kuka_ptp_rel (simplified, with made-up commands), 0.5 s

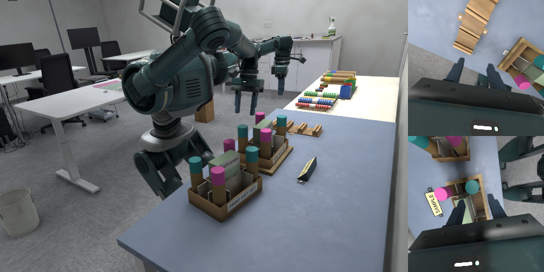R joints 124 -2 -104 106 -57 83 8, 286 35 205, 0 -25 -97, -100 1 0, 51. L joints 119 88 -104 129 101 -102 57, 309 356 203, 0 0 -100, 25 -97 0, 52. Torso joints 322. Base. Camera 708 -789 527, -55 73 -41, 82 57 -8

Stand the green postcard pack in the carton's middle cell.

END
